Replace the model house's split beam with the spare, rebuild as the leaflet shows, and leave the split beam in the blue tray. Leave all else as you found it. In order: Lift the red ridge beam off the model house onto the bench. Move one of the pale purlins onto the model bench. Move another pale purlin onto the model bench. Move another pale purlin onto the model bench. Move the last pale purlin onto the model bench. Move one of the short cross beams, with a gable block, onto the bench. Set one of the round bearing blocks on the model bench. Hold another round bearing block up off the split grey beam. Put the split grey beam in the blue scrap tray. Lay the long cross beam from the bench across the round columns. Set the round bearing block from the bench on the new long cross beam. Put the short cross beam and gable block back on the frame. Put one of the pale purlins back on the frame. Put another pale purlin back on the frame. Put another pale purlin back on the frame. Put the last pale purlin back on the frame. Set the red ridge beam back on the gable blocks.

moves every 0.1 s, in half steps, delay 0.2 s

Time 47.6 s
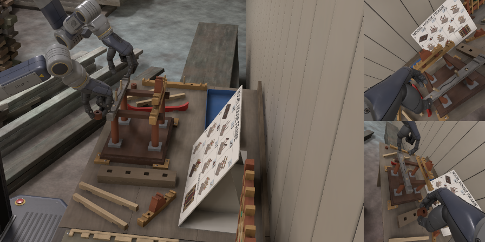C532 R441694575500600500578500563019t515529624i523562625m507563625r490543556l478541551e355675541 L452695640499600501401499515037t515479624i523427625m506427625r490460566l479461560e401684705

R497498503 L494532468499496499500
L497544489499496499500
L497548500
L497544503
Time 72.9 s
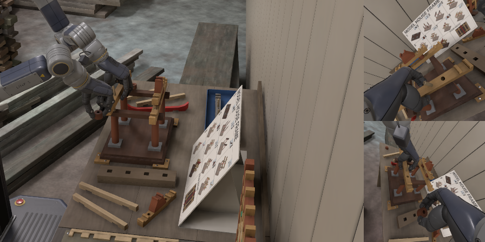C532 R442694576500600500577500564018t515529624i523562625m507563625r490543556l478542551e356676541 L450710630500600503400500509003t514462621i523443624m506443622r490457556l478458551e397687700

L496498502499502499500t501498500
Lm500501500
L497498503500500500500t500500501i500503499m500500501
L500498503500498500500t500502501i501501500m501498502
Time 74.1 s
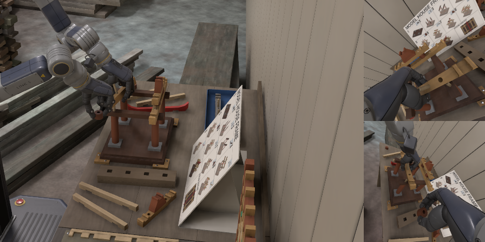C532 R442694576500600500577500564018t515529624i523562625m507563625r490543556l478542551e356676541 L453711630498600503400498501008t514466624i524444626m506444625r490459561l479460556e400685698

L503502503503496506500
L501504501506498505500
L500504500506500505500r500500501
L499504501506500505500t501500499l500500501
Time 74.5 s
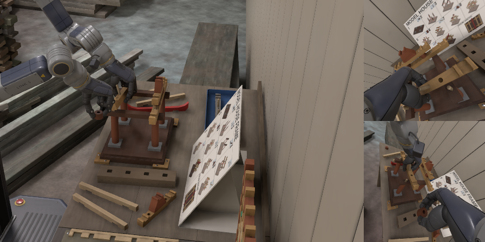C532 R442694576500600500577500564018t515529624i523562625m507563625r490543556l478542551e356676541 L455711630494600505400494497009t514467625i524444626m506443625r490459564l479461558e403684696

L499504501506500505500
L499506501506500505500
L500504503505502507500i500501500
L500504503505502507500
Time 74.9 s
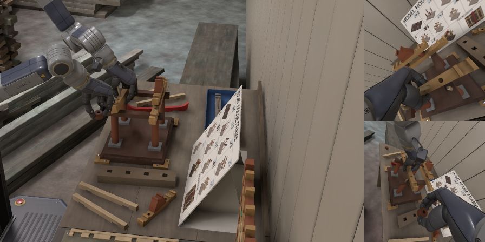C532 R442694576500600500577500564018t515529624i523562625m507563625r490543556l478542551e356676541 L455713630489599510401489496009t515468624i524444626m506443625r490459565l478461559e405682694

L499504501506500505500
L500506500506500505500
L501504501506500505500
L499504501506500505500
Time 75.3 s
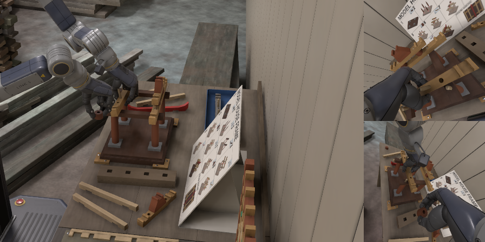C532 R442694576500600500577500564018t515529624i523562625m507563625r490543556l478542551e356676541 L455714630485598514401485496009t515468624i524444626m506443625r490459565l478461559e408681692

L499504501506500505500
L500502503
hold
L497500503
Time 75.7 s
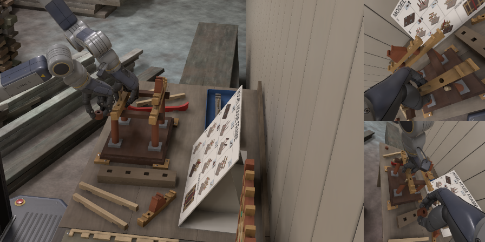C532 R442694576500600500577500564018t515529624i523562625m507563625r490543556l478542551e356676541 L455715630481596519402481495009t515468624i524444626m506443625r490459565l478461559e409680690

hold
hold
hold
hold
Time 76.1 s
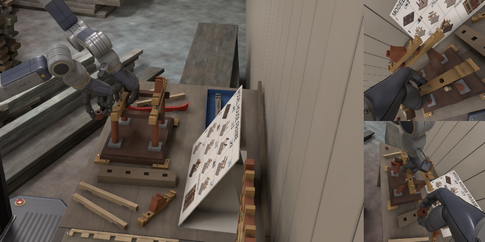C532 R442694576500600500577500564018t515529624i523562625m507563625r490543556l478542551e356676541 L455715630481596519402481495009t515468624i524444626m506443625r490459565l478461559e409680690

Li500501500
Lt500501500i500499500m500499500
Lt500503500i500497500m500497500
Lt500504500i500496500m500496500
Lt500505500i500494500m500494500
Lt500512500i500485499m500487500r500500501
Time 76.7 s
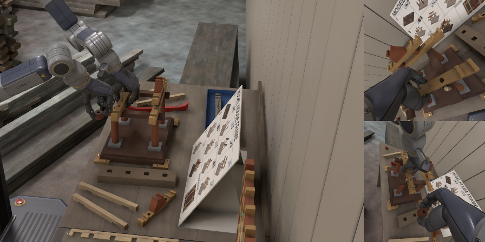C532 R442694576500600500577500564018t515529624i523562625m507563625r490543556l478542551e356676541 L455715630481596519402481495016t515471624i524441626m506440625r490459565l478461559e409680690

Lt500509500m500488500l500500501
Lt500505500
hold
Ll501500500
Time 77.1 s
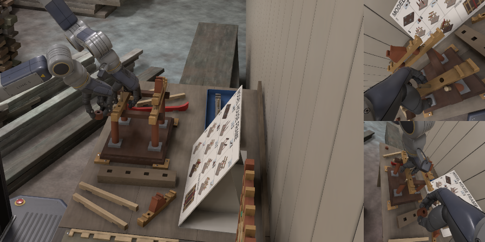C532 R442694576500600500577500564018t515529624i523562625m507563625r490543556l478542551e356676541 L455715630481596519402481495038t515480624i524427625m506427625r490459566l478461559e409680690

hold
Rt502509497i500497499m499494497
hold
hold
Rt501512497i499496499m500494498
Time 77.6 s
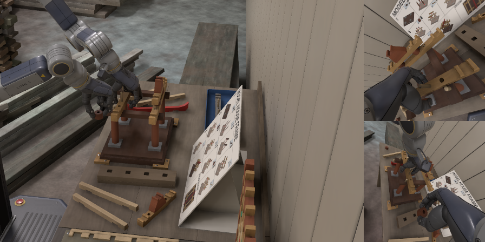C532 R442694576500600500577500564018t516529624i524562625m506562625r490543556l478542551e356676541 L455715630481596519402481495038t515480624i524427625m506427625r490459566l479461559e409680690

Rt501515496i499494498m500493497
Rt501516496i499493498m500492497
Rt500515496
L499496501497504497500
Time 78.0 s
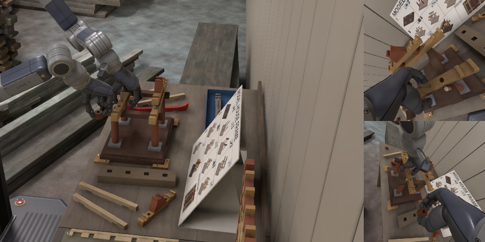C532 R442694576500600500577500564017t516530624i524562625m506563625r490543556l478542551e356676541 L455715630481596519402481495038t515480624i524427625m506427625r490459566l479461559e409680690

Rt500513496i499494499 L499494501494506495500
Rt500512497i499495499m500493497 L497492503493506493500e496504516
L497492503493506493500
Rt500510498i499496499m500494498 L497492503491506495500
